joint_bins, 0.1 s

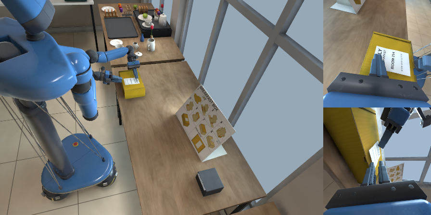R joints -52 9 101 -74 -96 158, 498 -29 892, 75 -60 -28, 25 -14 96, 13. L joints -12 56 33 53 -100 80, 622 -79 882, -36 -72 -59, -89 45 -1, 0. Torso joints 567. Base. Camera -327 -1016 1971, 56 39 -73, 65 -76 9

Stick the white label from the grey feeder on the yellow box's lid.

137 121 149 154 139 106 36 128 128 128 128 128 128 1 128 128 128 128
